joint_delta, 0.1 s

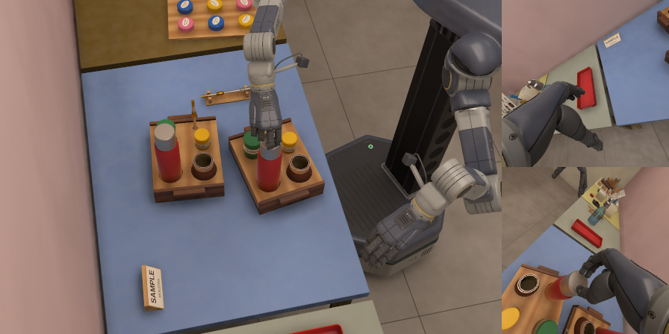R joints 8 95 -74 58 98 -71 -20, 570 80 267, 1 1 -100, 34 94 1, 23, tips 15 28 124, 23 66 126, 6 66 125, -10 40 66, -22 39 59. L joints 65 67 -33 87 56 -103 -6, 486 462 261, 0 0 -100, -100 0 0, 96, tips 15 12 123, 21 -106 124, 4 -106 125, -13 -107 122, -28 -104 102. Torso joints 546. Base. Camera 1120 920 1657, -28 -47 -84, -87 49 1

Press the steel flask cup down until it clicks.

R502495499505497504501501t500500500i500500500m500500500r500500500l501500500 B500500500
